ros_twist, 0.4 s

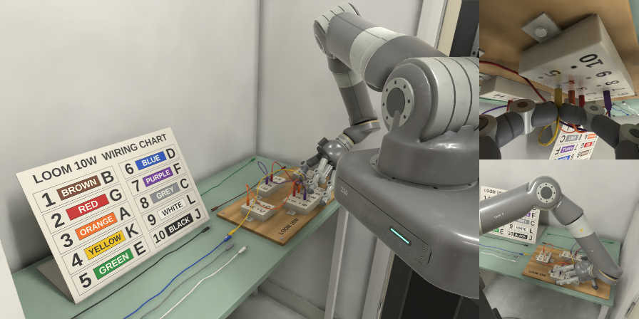R -25 -526 65, 74 -1 -67, 5 100 5, 1, tips 0 -14 158, 30 111 168, 0 10 160, -30 107 171. Base. Camera 464 377 562, -27 -88 -38, -96 29 1

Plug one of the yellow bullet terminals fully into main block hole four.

twist: {linear: {x: 0.004, y: 0.001, z: -0.020}, angular: {x: 0.00, y: 0.00, z: 0.00}}
gripper: {position: 0.000}
thumb: {thumb_x: 0.000, thumb_y: 0.000, thumb_z: 0.000}
index: {index_x: 0.000, index_y: -0.024, index_z: 0.016}
middle: {middle_x: 0.000, middle_y: 0.000, middle_z: 0.000}
ring: {ring_x: 0.000, ring_y: -0.007, ring_z: 0.005}
cmd_vel: {linear: {x: 0.000, y: 0.000}, angular: {z: 0.000}}
